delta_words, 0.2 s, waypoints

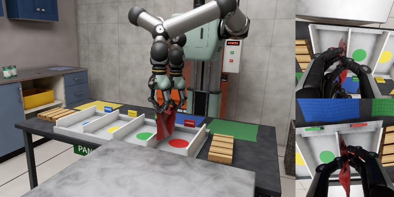R 135 312 1081, 0 100 0, 89 0 -45, 0, tips 0 -1 139, 23 15 146, 0 11 150, -23 16 146. L 48 281 929, 0 100 0, -89 0 45, 0, tips 0 -2 141, 23 -13 145, 0 -18 146, -23 6 144. Base. Camera 460, 0 25 97, 100 -1 0

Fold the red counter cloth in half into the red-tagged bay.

R right 6 down 10 near 2t500518488i500500500m500471486r500500500 L left 1 down 10 near 2 tipnear 1 open 1t500496498i500500500m500505499r500499500 B500500500
